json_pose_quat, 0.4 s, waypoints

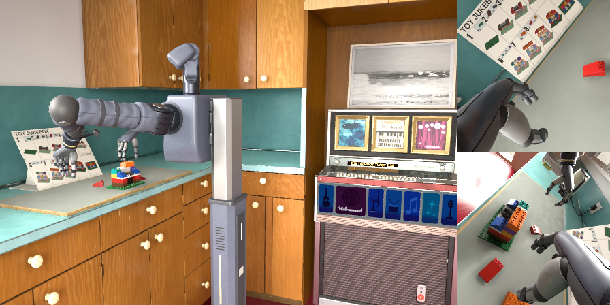R 479 -119 123, 0 0 -100, 8 100 0, 76, tips 15 1 124, 23 92 126, 6 92 125, -10 41 65, -21 39 59. L 510 238 101, 0 0 -100, -95 33 0, 53, tips 15 -13 125, 23 -81 126, 6 -81 125, -10 -40 66, -21 -39 59. Base. Camera -809 1490 413, 42 -90 -13, -91 -42 -1
{"right": {"position": [0.479, -0.119, 0.123], "rotation": [0.001, -0.042, -0.999, 0.000], "gripper": 0.076, "thumb": [0.015, 0.001, 0.124], "index": [0.023, 0.092, 0.126], "middle": [0.006, 0.092, 0.125], "ring": [-0.010, 0.041, 0.065], "little": [-0.021, 0.039, 0.059]}, "left": {"position": [0.510, 0.238, 0.101], "rotation": [0.001, 0.581, -0.814, -0.001], "gripper": 0.053, "thumb": [0.015, -0.013, 0.125], "index": [0.023, -0.081, 0.126], "middle": [0.006, -0.081, 0.125], "ring": [-0.010, -0.040, 0.066], "little": [-0.021, -0.039, 0.059]}, "base": [0.000, 0.000, 0.000]}

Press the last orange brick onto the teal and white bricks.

{"right": {"position": [0.516, -0.177, 0.069], "rotation": [-0.003, -0.079, -0.997, 0.000], "thumb": [0.015, 0.002, 0.124], "index": [0.023, 0.092, 0.125], "middle": [0.006, 0.091, 0.125], "ring": [-0.010, 0.041, 0.066]}, "left": {"gripper": 0.054, "index": [0.023, -0.080, 0.126], "ring": [-0.010, -0.040, 0.067]}}
